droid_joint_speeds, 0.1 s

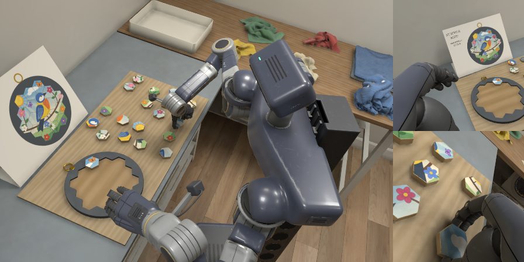R joints 81 85 -116 122 58 -106 159, 265 -404 33, 0 0 -100, -40 -92 0, 44, tips 15 15 125, 24 74 125, 7 74 126, -10 40 62, -21 40 56. L joints 62 76 -24 107 105 -102 28, 377 216 385, -2 -50 -87, -89 41 -21, 96, tips 15 12 123, 21 -106 124, 4 -106 125, -13 -107 122, -28 -104 102. Torso joints 529. Base. Camera 345 646 1122, -11 -67 -73, -99 2 13

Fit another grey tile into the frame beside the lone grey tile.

[-0.19, 0.34, 0.17, 0.11, 0.37, 0.04, 0.00, 0.69, 0.000, 0.000, 0.000, 0.000, 0.000, 0.000, 0.000, 0.000, 0.000, 0.000, 0.000, -0.011, 0.000, 0.000, 0.000, 0.00, -0.01, -0.01, 0.00, -0.01, 0.00, -0.01, 0.00, 0.000, 0.000, 0.000, 0.000, 0.000, 0.000, 0.000, 0.000, 0.000, 0.000, 0.000, 0.000, 0.000, 0.000, 0.000, 0.003, 0.000, 0.000, 0.00]
